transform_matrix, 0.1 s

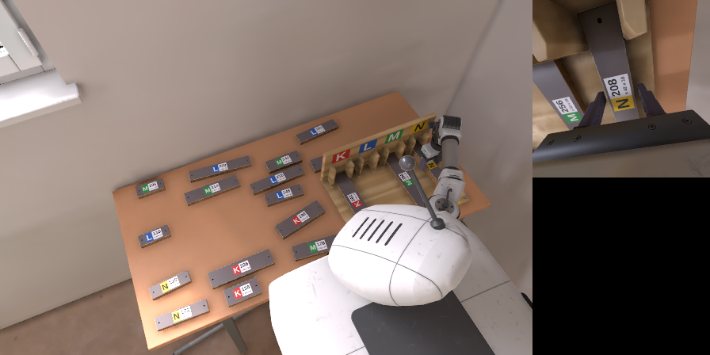R 596 -588 43, -1 0 -100, 0 -100 0, 56. Base. Camera 10 256 1322, 51 -16 -84, -37 -93 -5
matrix: 1.000 0.001 -0.006 0.596 0.001 -1.000 0.002 -0.588 -0.006 -0.002 -1.000 0.043; gripper: 0.056
base: 0.000 0.000 0.000

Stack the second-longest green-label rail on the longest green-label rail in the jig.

matrix: 1.000 0.001 -0.002 0.596 0.001 -1.000 0.001 -0.589 -0.002 -0.001 -1.000 0.048
